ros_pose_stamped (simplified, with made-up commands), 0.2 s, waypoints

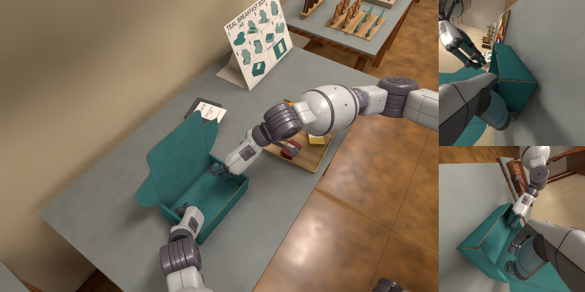R 747 105 123, 60 -2 -80, -5 100 -6, 20, tips 22 39 152, 30 79 154, 6 79 154. L 752 323 30, 66 11 -74, -17 99 -1, 4, tips 22 -47 152, 30 -70 153, 6 -72 154. Base. Camera 375 533 942, 42 -45 -79, -73 -68 1
right_pose: {position: {x: 0.7465, y: 0.1051, z: 0.1234}, orientation: {x: -0.035, y: 0.949, z: -0.020, w: 0.313}}
right_gripper: {position: 0.0196}
right_thumb: {thumb_x: 0.0216, thumb_y: 0.0393, thumb_z: 0.1524}
right_index: {index_x: 0.0296, index_y: 0.0792, index_z: 0.1541}
right_middle: {middle_x: 0.0057, middle_y: 0.0793, middle_z: 0.1543}
left_pose: {position: {x: 0.7518, y: 0.3230, z: 0.0296}, orientation: {x: -0.079, y: 0.930, z: 0.027, w: 0.358}}
left_gripper: {position: 0.0036}
left_thumb: {thumb_x: 0.0221, thumb_y: -0.0469, thumb_z: 0.1524}
left_index: {index_x: 0.0299, index_y: -0.0700, index_z: 0.1529}
left_middle: {middle_x: 0.0064, middle_y: -0.0717, middle_z: 0.1538}
base: {forward: 0.0000, left: 0.0000, turn_left: 0.000}

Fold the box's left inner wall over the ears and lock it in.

right_pose: {position: {x: 0.7359, y: 0.1454, z: 0.1418}, orientation: {x: -0.019, y: 0.964, z: -0.080, w: 0.252}}
right_gripper: {position: 0.0166}
right_thumb: {thumb_x: 0.0216, thumb_y: 0.0412, thumb_z: 0.1528}
right_index: {index_x: 0.0297, index_y: 0.0768, index_z: 0.1538}
right_middle: {middle_x: 0.0057, middle_y: 0.0777, middle_z: 0.1540}
left_pose: {position: {x: 0.7401, y: 0.3200, z: 0.0279}, orientation: {x: -0.097, y: 0.929, z: 0.035, w: 0.356}}
left_gripper: {position: 0.0000}
left_thumb: {thumb_x: 0.0254, thumb_y: -0.0755, thumb_z: 0.1403}
left_index: {index_x: 0.0293, index_y: -0.0542, index_z: 0.1461}
left_middle: {middle_x: 0.0067, middle_y: -0.0626, middle_z: 0.1505}
